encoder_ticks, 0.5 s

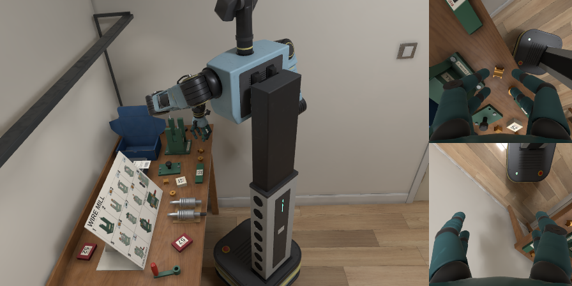R joints -20 5 10 134 9 -114 -94, 291 -290 990, 0 0 -100, 0 100 0, 112, tips 19 -66 131, 19 66 131, -19 66 131, -19 -66 131. L joints 63 13 -105 83 -115 68 -88, 393 9 898, -1 1 -100, -97 -23 0, 35, tips 19 26 131, 19 -26 131, -19 -26 131, -19 26 131. Torso joints 888. Base. Camera -776 830 1897, 64 -49 -59, -66 -75 -8
1817,2110,2161,3572,2154,746,982,112,19,-66,131,19,66,131,-19,66,131,-19,-66,131,2768,2199,853,2989,740,2820,1041,35,19,26,131,19,-26,131,-19,-26,131,-19,26,131,888,0,0,2048

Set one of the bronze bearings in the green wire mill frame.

1817,2110,2162,3571,2154,746,982,112,19,-66,131,19,66,131,-19,66,131,-19,-66,131,2726,2154,810,2879,737,2744,846,36,19,26,131,19,-26,131,-19,-26,131,-19,26,131,888,0,0,2048
